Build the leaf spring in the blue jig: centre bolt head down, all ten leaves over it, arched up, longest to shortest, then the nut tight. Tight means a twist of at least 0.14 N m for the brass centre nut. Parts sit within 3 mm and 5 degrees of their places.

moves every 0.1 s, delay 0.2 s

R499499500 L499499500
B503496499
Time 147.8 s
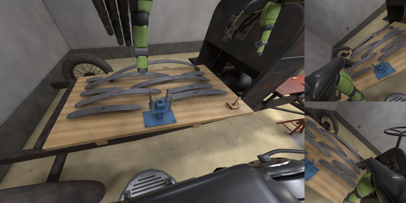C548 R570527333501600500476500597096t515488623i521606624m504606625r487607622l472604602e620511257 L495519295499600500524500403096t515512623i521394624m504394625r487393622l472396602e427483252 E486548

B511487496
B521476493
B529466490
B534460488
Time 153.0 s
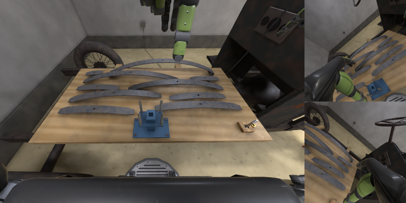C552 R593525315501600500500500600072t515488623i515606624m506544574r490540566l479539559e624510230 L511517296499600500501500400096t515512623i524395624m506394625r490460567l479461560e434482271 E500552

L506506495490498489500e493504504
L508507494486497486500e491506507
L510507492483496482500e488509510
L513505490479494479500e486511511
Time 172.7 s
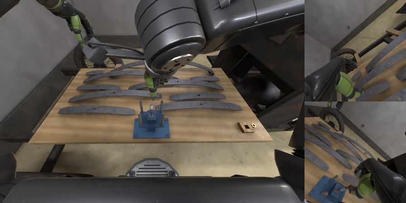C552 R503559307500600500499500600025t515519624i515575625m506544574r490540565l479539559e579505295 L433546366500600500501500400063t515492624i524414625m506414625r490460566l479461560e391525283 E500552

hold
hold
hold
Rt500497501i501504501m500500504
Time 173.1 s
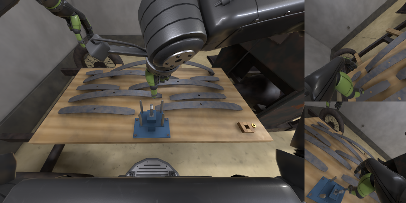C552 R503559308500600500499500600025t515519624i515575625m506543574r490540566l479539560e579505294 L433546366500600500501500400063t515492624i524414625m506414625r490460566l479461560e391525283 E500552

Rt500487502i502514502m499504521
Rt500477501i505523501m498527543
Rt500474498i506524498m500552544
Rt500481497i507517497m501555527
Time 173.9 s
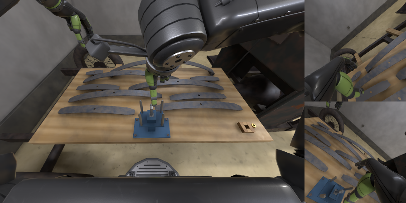C552 R503559308500600500499500600096t515488623i524605625m506606626r490540566l479539560e579505294 L433546366500600500501500400063t515492624i524414625m506414625r490460566l479461560e391525283 E500552

R501491502t500516502i500488501m500488500
R502484508t500515501m500488500
R504486523i500494499m500489500
R505492538i500493499m500495500
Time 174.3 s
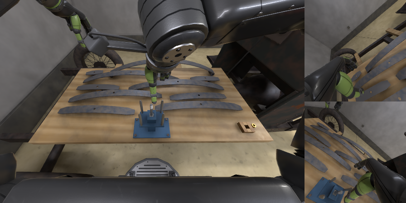C552 R504555310500600500499500600080t515499625i524593627m506595625r490540566l479539560e580504294 L433546366500600500501500400063t515492624i524414625m506414625r490460566l479461560e391525283 E500552

R507498547i500497499m500495500
R508501550501500500500t500501498i500497500m500496500
R509503550502499500500t500499500i500498500m500496500e504513507
R510504549t500505500i500494500m500495499r500500498l500501498e503512506
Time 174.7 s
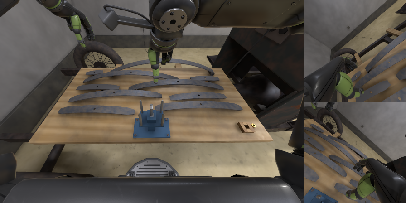C552 R506554332500600500499500600068t515505624i524588625m506587625r490540566l479539560e583510296 L433546366500600500501500400063t515492624i524414625m506414625r490460566l479461560e391525282 E500552

R510504549502500501500t500502500i500499500m500499500r500500501l501500500e500512507
R510505549503500501500t500507500i500499500m500498500r500500499l500500499
R509505549t500500499i500502500m500502500r500500501l500500501
R509505549502499500500t500499500
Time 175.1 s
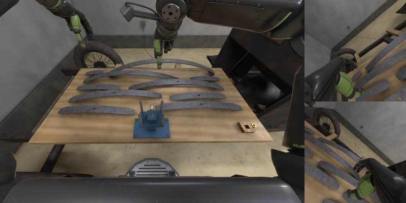C552 R511556354500600501498499600060t515509625i524585626m506584625r490540565l479539559e583515300 L433546366500600500501500400063t515492624i524414625m506414625r490460566l479461560e391525282 E500552

R509504549
R509505549502500500500e485511509
R510505549503500500500e481511510
R509507548e478514511
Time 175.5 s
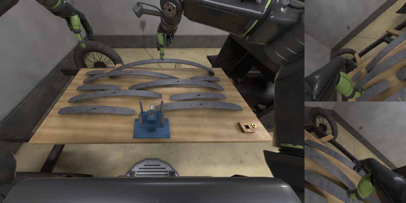C552 R514559374500600502497498600064t515507625i524586625m506586625r490540566l478539560e577521304 L433546366500600500501500400063t515492624i524414625m506414625r490460566l479461560e391525282 E500552

R508513544e477517510
R507520538502500501500
R505529528
R503533518502499500500
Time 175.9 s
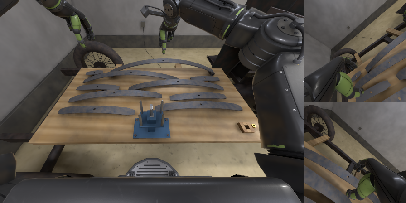C552 R518567395500600503497497600064t515507625i524586625m506586625r490540566l478539560e568528308 L433546365500600500501500400063t515492624i524414625m506414625r490460566l479461560e391525282 E500552

R501530509
R500521502
R500511499
hold
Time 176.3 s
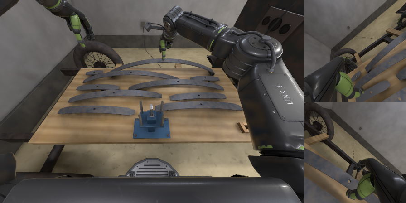C552 R519579399500600505496495600064t515507625i524586625m506586625r490540566l478539560e566536311 L433546365500600500501500400063t515492624i524414625m506414625r490460566l479461560e391525282 E500552

R501499499
hold
R501500499t500504500i500495500m500495500
R502505499500501501500
R504511500500502501500t500504500i500495500m500495500
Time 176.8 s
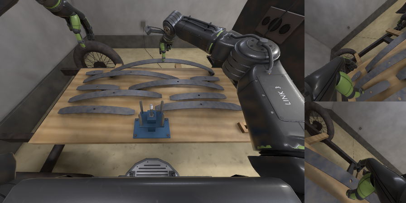C552 R519579399500600505496495600062t515508625i524585625m506585625r490540566l478539560e566537311 L433546365500600500501500400063t515492624i524414625m506414625r490460566l479461560e391525282 E500552

R504516500t500504500i500495500m500495500
R503518499t500504500i500495500m500495500e501507501
R502515499t500504500i500495500m500495500
R501508499501501500500t500504500i500495500m500495500
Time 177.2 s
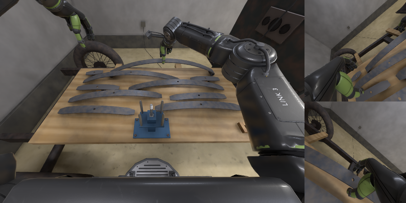C552 R520586399500600505498495600050t515513625i524578625m506578625r490540566l478539560e567540311 L433546365500600500501500400063t515492624i524414625m506414625r490460566l479461560e391525282 E500552

R501504499t500504500i500495500m500496500
R501500499t500504500i500495500m500496500
Rt500505500i500495500m500496500
Rt500505500i500499500m500496500
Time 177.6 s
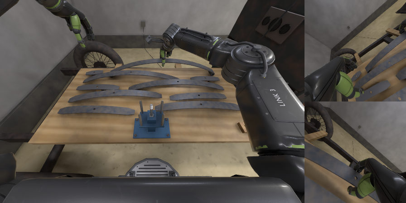C552 R520589400500600505499495600040t515518625i524572626m506573625r490540566l478539560e567541311 L433546365500600500501500400063t515492624i524414625m506414625r490460566l479461560e391525282 E500552

Rt500505500m500496500
Rt500505500i500501500m500501500
Rt500505499i500495499m500498499
Rt501513497i499490498m500494498r500500497l501500498
Rt502521494i498486497m500489496
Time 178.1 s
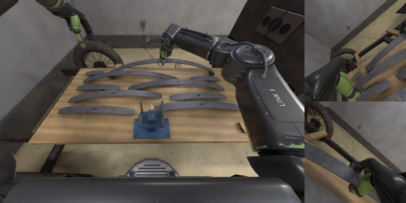C552 R520589400500600505499495600034t515523625i524572626m506571625r490540566l478539560e567541311 L433546365500600500501500400063t515492624i524414625m506414625r490460566l479461560e391525282 E500552

Rt502522494i498486497m500489497r500500497l501500497
Rt502522494i499486497m500490497r500500497
Rl501500498
R501493499m499494498r500500497l500500498
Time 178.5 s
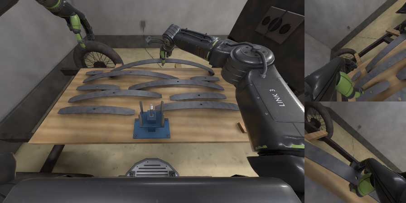C552 R520590399500600505499495600025t516526624i524568625m506564624r490540562l479539556e567541311 L433546365500600500501500400063t515492624i524414625m506414625r490460566l479461560e391525282 E500552

R501491498r500500497l500500498 L501498498
R501487498
R501483499t501521494r500501497l500501498
R501480499
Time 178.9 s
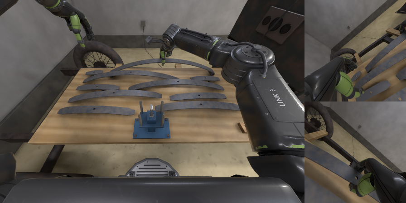C552 R520589399500600505499495600026t516525624i524569625m506565624r490540559l479539554e567540310 L433546365500600500501500400063t515492624i524414625m506414625r490460566l479461560e391525281 E500552

R500480498
R500479497r500501499l500501498
R501483498
R502489498
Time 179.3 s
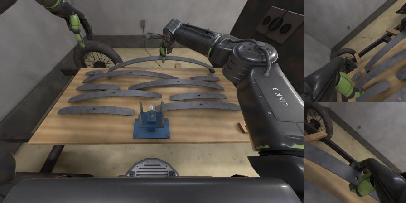C552 R519583399500600505499495600026t515526624i524569625m506565624r490541557l478541552e567538310 L433546365500600500501500400063t515492624i524414625m506414625r490460566l479461560e391525281 E500552

R501493498r499501499
hold
hold
Rt504521493m500493497r500501500l500501500
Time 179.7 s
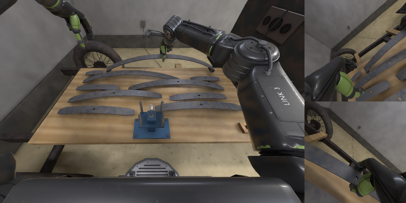C552 R520583399500600505499495600026t514526624i524569625m506565625r490542556l478541551e567538310 L433546365500600500501500400063t515492624i524414625m506414625r490460566l479461560e391525281 E500552

hold
R501492497
R501492496
hold
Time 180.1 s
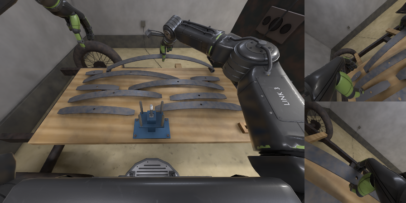C552 R519582399500600505499495600026t515526624i524569625m506565624r490543556l478542551e567538310 L433546365500600500501500400063t515492624i524414625m506414625r490460566l479461560e391525281 E500552

hold
hold
R501485498
R501477498
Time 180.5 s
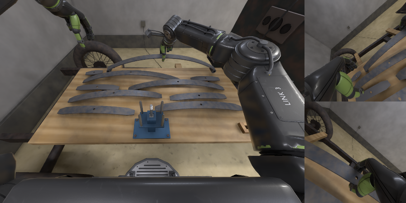C552 R520582399500600505499495600026t516526623i524569625m506565624r490543556l478542551e567537310 L433546365500600500501500400063t515492624i524414625m506414625r490460566l479461560e391525281 E500552

R500466496
R500461491
R497459478e507478494
R494464464e516476491
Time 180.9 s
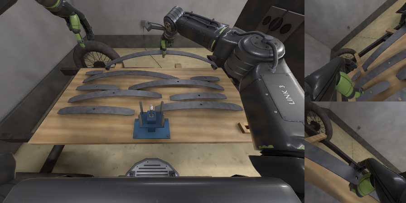C552 R519570396500600505499495600026t516526623i524569625m506565624r490543556l478542551e567533309 L433546365500600500501500400063t515492624i524414625m506414625r490460566l479461560e391525281 E500552

R492475453e522479489
R491485447e523484489
R491491446499501499500e518486490
R491492446e513487491
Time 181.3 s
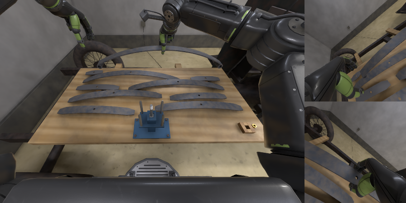C552 R515563376500600506499494600026t516526623i524569625m506565624r490543556l478542551e577524305 L433546365500600500501500400063t515492624i524414625m506414625r490460566l479461560e391525281 E500552

R490492446e510487491
R490492446e507488492 L502499499
R491491447499501500500e504488493 L508503501501500500500
R492491448e501487493 L515509504
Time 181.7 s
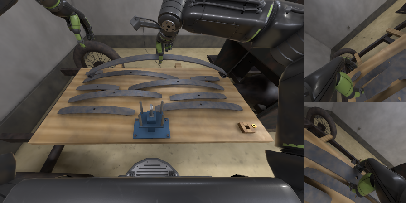C552 R510563353501600506500494600026t516526623i524569625m506565624r490543556l478542551e583519301 L433546365500600500501500400063t515492624i524414625m506414625r490460566l479461560e391525282 E500552

R492493450e498487494 L525516509501500500500
R493494451e495488495 L534521513
R495493454e495488495 L538525514502499500500
R497494456500501499500e494488495 L540527515503499500500
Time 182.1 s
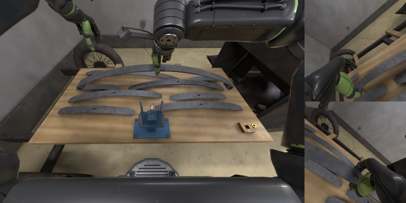C552 R506562332501600506500494600026t516526623i524569625m506565624r490543556l478542551e583514298 L445555371500600501501501400063t515492624i524414625m506414625r490460566l479461560e396526287 E500552

R498494458e493488495 L539527514
R499495460e493489495 L536529513502500500500
R499495462499500500500e493490496 L531532511
R499496466e492489495 L525535509502500500500
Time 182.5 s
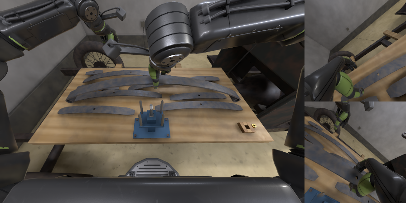C552 R505562314501600506501494600026t516526623i524569625m506565624r490543556l478542551e580509296 L461568377500600504502504400063t515492624i524414625m506414625r490460566l479461560e405530296 E500552

R500495473e493491496 L518537507
R500495481e495494497 L512537504
R500495490e497496497 L506530501
Re499499499 L503521499
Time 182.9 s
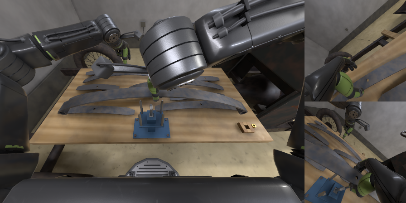C552 R505563304501600506501494600026t516526623i524569625m506565624r490543556l478542551e577505295 L468585381500600505502505400063t515492624i524414625m506414625r490460566l479461560e410537301 E500552

L501510499
hold
hold
hold
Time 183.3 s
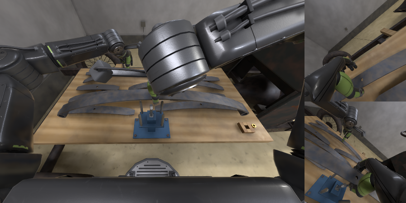C552 R505563304501600505501495600026t516526623i524569625m506565624r490543556l478542551e577505295 L469590381500600505502505400063t515492624i524414625m506414625r490460566l479461560e411540302 E500552

hold
hold
R500495499 L501498498
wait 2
R500494499
hold
R500494498
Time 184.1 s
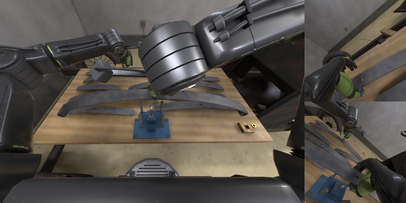C552 R505563304501600505501495600026t516526623i524569625m506565624r490543556l478542551e577505295 L469589380500600505502505400063t515492624i524414625m506414625r490460566l479461560e411539302 E500552

R498495495
R496495491500501499500
R493496487
R492497486500501499500
R494499488
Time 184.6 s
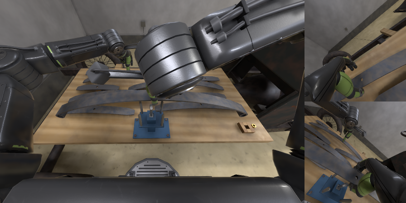C552 R503564301502600505501495600026t516526623i524569625m506565624r490543556l478542551e573504295 L469589380500600505502505400063t515492624i524414625m506414625r490460566l479461560e410539301 E500552

R496499491500500499500
R498500495
R500501497
R500501498
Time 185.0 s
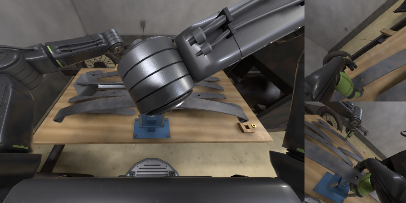C552 R501565297504600505502495600026t516526623i524569625m506565624r490543556l478542551e568503296 L469589381500600505502505400063t515492624i524414625m506414625r490460566l479461560e411539302 E500552

R501500499
R501499499500500500500
R501498498
R500498498
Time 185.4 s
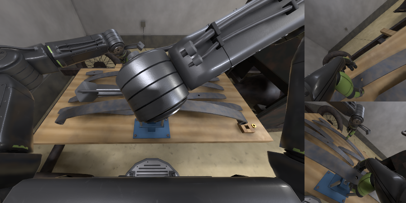C552 R501568297504600505502495600026t516526623i524569625m506565624r490543556l478542551e568504296 L469589380500600505502505400063t515492624i524414625m506414625r490460566l479461560e411539302 E500552

R500498499
R501498499
R501498499
hold
